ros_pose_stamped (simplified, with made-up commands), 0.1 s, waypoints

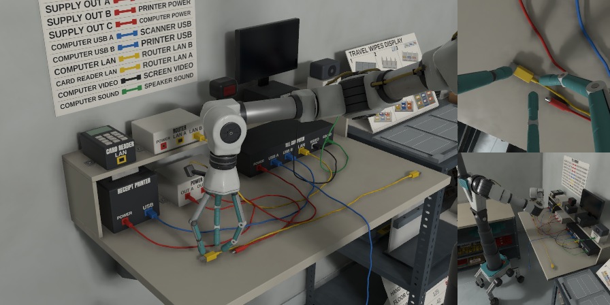R 543 -123 881, 5 8 -100, -53 -84 -9, 35, tips 0 -40 200, 13 8 200, -14 7 199. Base. Camera 107 860 1621, 35 -84 -42, -93 -38 -1
pose: {position: {x: 0.5430, y: -0.1233, z: 0.8815}, orientation: {x: -0.960, y: 0.277, z: -0.011, w: 0.043}}
gripper: {position: 0.0348}
thumb: {thumb_x: 0.0000, thumb_y: -0.0404, thumb_z: 0.2000}
index: {index_x: 0.0132, index_y: 0.0079, index_z: 0.1997}
middle: {middle_x: -0.0139, middle_y: 0.0071, middle_z: 0.1990}
base: {forward: 0.0000, left: 0.0000, turn_left: 0.000}

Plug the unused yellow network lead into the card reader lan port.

pose: {position: {x: 0.5442, y: -0.1230, z: 0.8750}, orientation: {x: -0.959, y: 0.280, z: -0.012, w: 0.051}}
gripper: {position: 0.0343}
thumb: {thumb_x: 0.0000, thumb_y: -0.0401, thumb_z: 0.2000}
index: {index_x: 0.0139, index_y: 0.0091, index_z: 0.1997}
middle: {middle_x: -0.0141, middle_y: 0.0072, middle_z: 0.1990}
base: {forward: 0.0000, left: 0.0001, turn_left: 0.000}
